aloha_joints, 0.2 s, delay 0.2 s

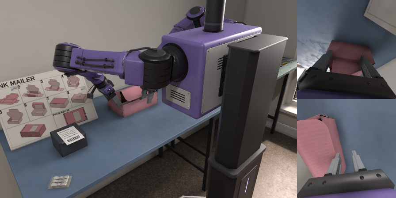R joints 105 14 56 111 -84 -69 30, 426 -13 93, 26 -1 -97, -97 1 -26, 35. L joints 96 37 56 86 -41 -53 -48, 542 121 84, 0 -44 -90, 100 -1 0, 85. Torso joints 761. Base. Camera -419 670 650, 69 -56 -46, -65 -76 -3
[1.683, 0.644, 0.985, 1.495, -0.723, -0.920, -0.834, 0.90, 1.835, 0.241, 0.973, 1.932, -1.470, -1.200, 0.522, 0.37, 0.761, 0.000, 0.000, 0.000]

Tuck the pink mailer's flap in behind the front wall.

[1.670, 0.627, 0.972, 1.484, -0.745, -0.906, -0.833, 0.90, 1.788, 0.239, 0.988, 1.774, -1.430, -1.186, 0.367, 0.38, 0.760, 0.000, 0.000, 0.000]
